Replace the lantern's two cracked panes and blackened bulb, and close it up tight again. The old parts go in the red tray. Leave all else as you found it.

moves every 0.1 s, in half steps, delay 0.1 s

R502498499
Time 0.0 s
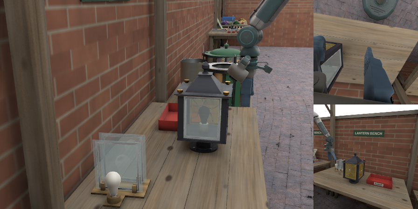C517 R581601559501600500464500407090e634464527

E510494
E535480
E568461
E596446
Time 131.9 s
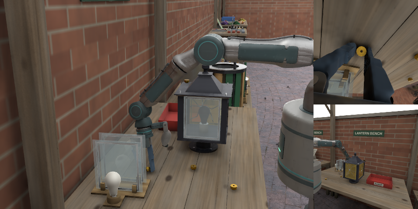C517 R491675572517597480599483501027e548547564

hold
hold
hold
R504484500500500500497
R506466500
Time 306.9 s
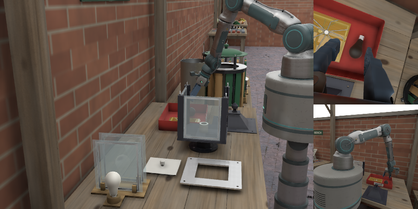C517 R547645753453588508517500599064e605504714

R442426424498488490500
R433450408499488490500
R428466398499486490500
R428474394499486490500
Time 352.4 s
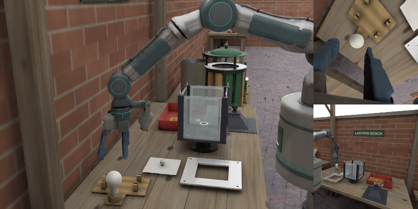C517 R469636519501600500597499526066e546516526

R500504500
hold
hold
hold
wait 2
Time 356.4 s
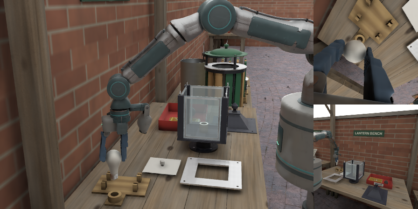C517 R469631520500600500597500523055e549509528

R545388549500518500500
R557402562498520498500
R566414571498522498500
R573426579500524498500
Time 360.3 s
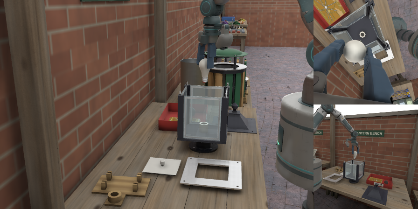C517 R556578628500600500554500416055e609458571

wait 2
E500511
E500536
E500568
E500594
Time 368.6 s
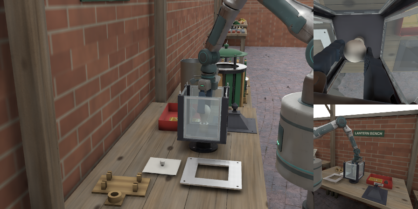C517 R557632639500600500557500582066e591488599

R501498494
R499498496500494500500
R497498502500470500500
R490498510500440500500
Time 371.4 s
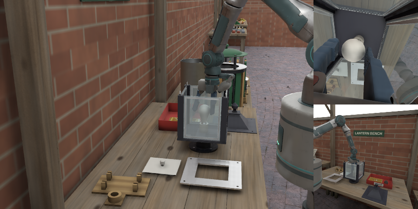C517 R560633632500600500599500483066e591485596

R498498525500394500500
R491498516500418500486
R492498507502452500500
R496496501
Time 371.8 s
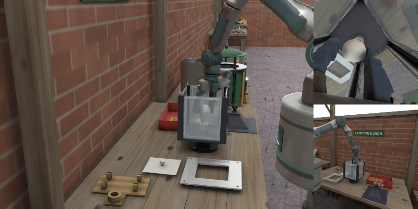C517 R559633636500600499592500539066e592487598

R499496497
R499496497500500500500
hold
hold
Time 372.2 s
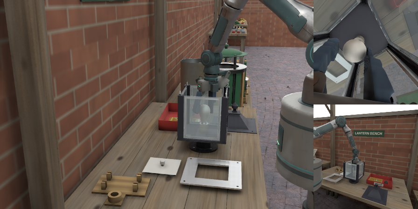C517 R559633636500600500590500543059e591487598

hold
hold
hold
R502494490500530500497
R505494485500562500500
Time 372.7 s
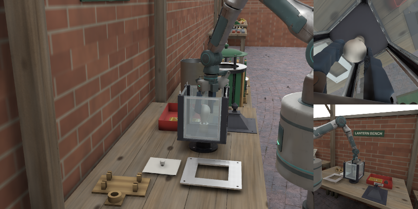C517 R559633636500600500591500542055e591487598

R503494475500594500500
R499494471500612500500
R494494470500622502500
R488494471498626502500
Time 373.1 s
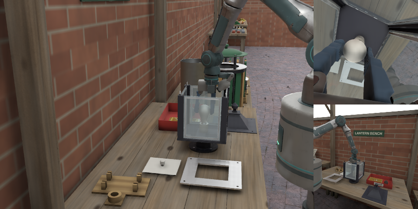C517 R559633631500600501594500465055e590485596

R482494475499626503500
R480494480498624501500
R476494485499624501500
R474494489499624502500
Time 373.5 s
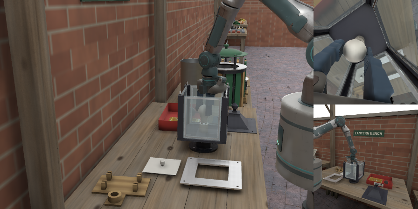C517 R555633627501600500534500406055e588485593

R473494497499626502500
R474494501500626502500
R477494508500624502500
R479494513499624503500
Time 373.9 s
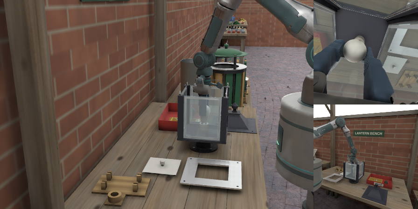C517 R549633628501600500449500414055e585487593

R484494516499626503500
R488494519500626503500
R494496523502624501500
R499496523500624500500
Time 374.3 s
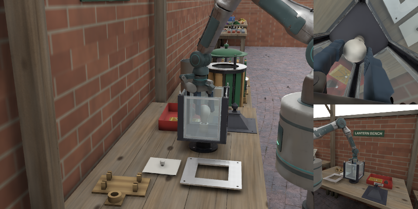C517 R546633632500600500404500473055e585489594

R506496523500626500500
R511496521500626500500
R518496520500626500500
R522496516500626500500
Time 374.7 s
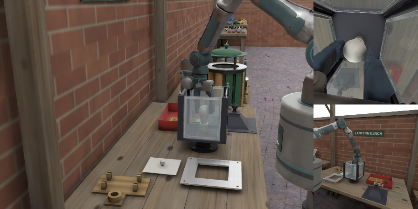C517 R547633638500600499417500556055e586491597

R526496509500626500500
R528496506501626498500
R529496498501626498500
R530496494500622500500
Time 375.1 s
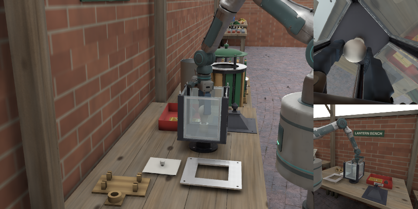C517 R553633640500600500501500600054e589490599

R524496490500606500500
R518496490500582500512
R511496491499548498500
hold
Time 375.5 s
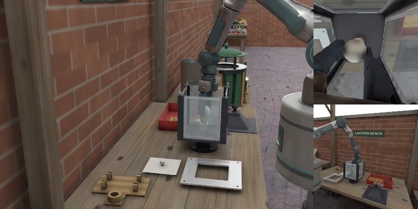C517 R557633639500600500556500583055e590489599

hold
hold
hold
R500496497500494500500
R497496502500470500500
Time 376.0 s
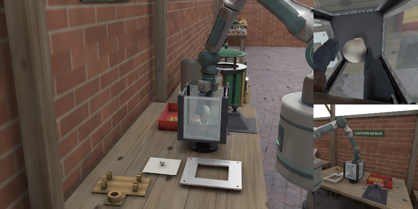C517 R557633639500600500557500582067e590489599

R490498510500440500500
R480498510500410500500
R472498506500388500500
R470496497500378500500
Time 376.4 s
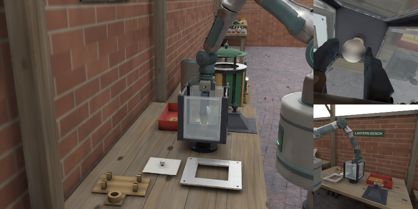C517 R553633641501600500503500600067e589491599

R470496491502376500500
R473498483502376500500
R475498477502376501500
R481498472500376500500
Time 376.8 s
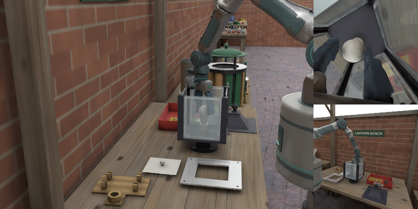C517 R547633639500600500426500567067e586491597

R484496468500374500500
R492496466500374500500
R499496465500376500500
R509498465500376500500
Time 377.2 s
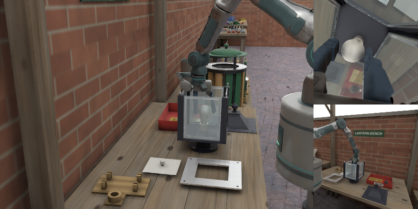C517 R545633632500600500401500486067e584490594

R514498468500376500500
R521498472500376500500
R525496476500376500500
R530496482501376499500
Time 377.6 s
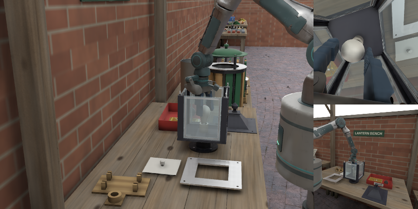C517 R549633627500600500447500415067e585487592

R533496489502374499500
R535498496502374499500
R534498502500376498500
R531498509500376498500
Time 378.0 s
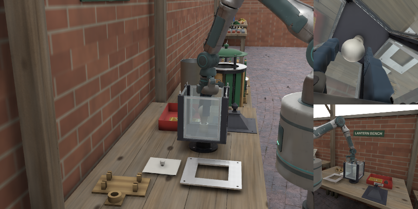C517 R555633626500600500531500405067e588485593

R529498515501376498500
R525498521500374500500
R520496526501374499500
R512496528502376499500
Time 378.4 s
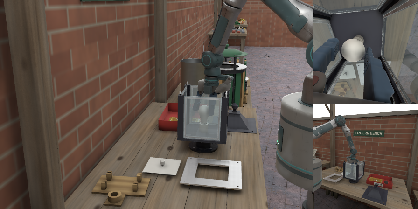C517 R560633631500600499593500463067e591485596

R505496528502378499500
R498498525500394500500
R493498518502418500485
R492498508502452500500
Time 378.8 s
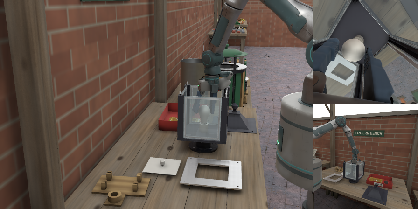C517 R560633636500600500594500535064e591487598

hold
hold
R502496496
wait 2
R502496490500528500500
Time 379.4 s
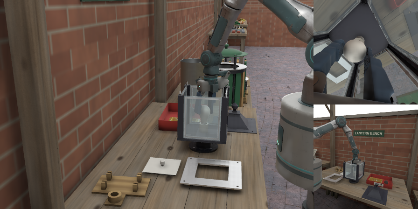C517 R559633636500600500591500542055e591487598

R504496482500558500500
R503496475500586500500
R501496471498604501500
R495496469498614502500
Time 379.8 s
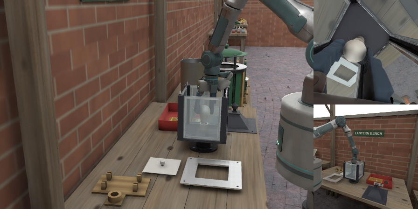C517 R559633634500600501600500500055e591486597

R489496471498616502500
R485496473499616503500
R480496477499616503500
R477496483500616503500
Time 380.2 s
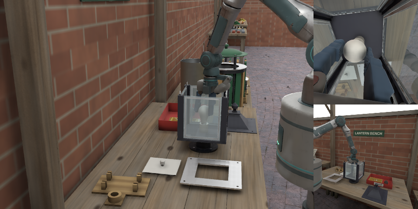C517 R557633629501600500568500427055e588485594

R475496486500616503500
R473496492499616502500
R474496498500616502500
R474496503500616504500
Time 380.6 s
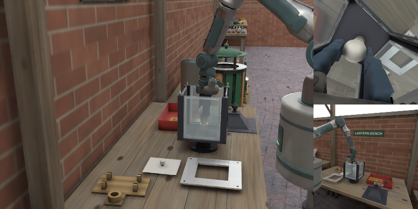C517 R553634627501600500504500400055e586486593

R475496508501616504500
R479496512501618502500
R482496516500618500500
R489496520500616503500
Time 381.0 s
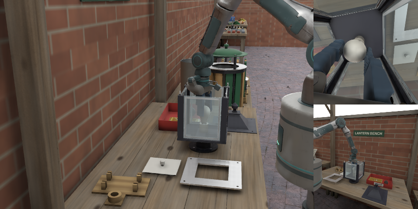C517 R547634629501600500423500436055e584489594

R493496522501616503500
R497496523502618501500
R504496523500614500500
R506496518500596500500
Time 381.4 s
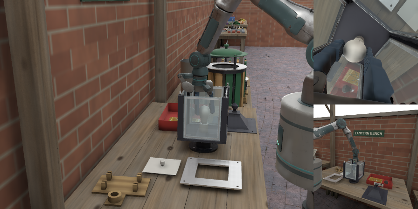C517 R546634635500600500401500512055e585491596

R507494513500576500500
R507494508500560500500
R507494505500550500500
R507494503500542500500
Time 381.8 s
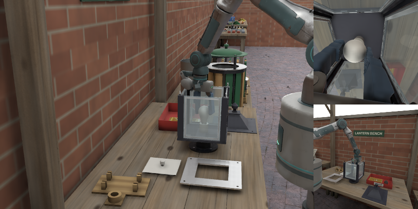C517 R547634637500600500417500555055e586491597

R507494502500536500500
R507494502501530499500
R507494501500524497500
R507496498499514499505
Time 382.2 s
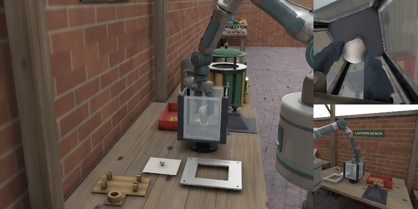C517 R548634639499600501432499574055e586491598

hold
R503496497
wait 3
R503496497498504499512
hold
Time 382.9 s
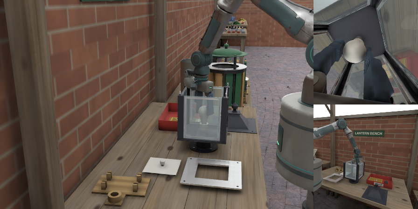C517 R548634639500600500436500577055e586491598

hold
hold
R503496497
R500496500
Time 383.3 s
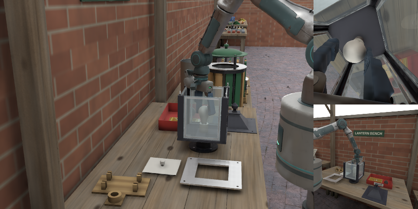C517 R548634639500600500437500578067e586491598

R499496502
R498496503
hold
hold
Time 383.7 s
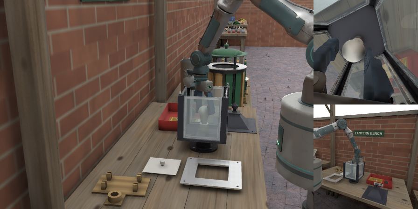C517 R548634640500600500437500578067e586492598

hold
R502476497
R502452497
R501422498502500501500
R500406497
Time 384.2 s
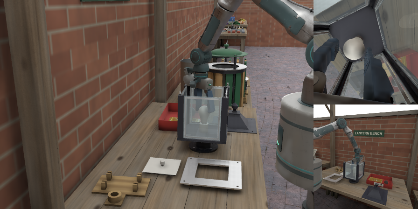C517 R548628639500600500437500578067e589486595

R500394497
R502392497500500500497
R502390497
R501390496
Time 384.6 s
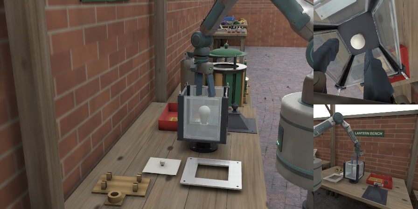C517 R548607640499600500437499578066e596474588

R500386490498496499500
R502388481498492499500
R504406457500486500500
R501438430500480500500
